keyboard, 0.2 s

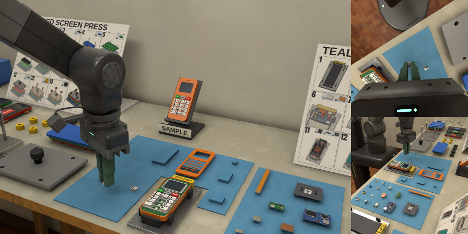R -135 411 632, 0 100 0, -64 0 77, 8. Camera 454, 0 40 92, 100 -1 0

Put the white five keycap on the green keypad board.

> d20 r5 s9 q20 x2
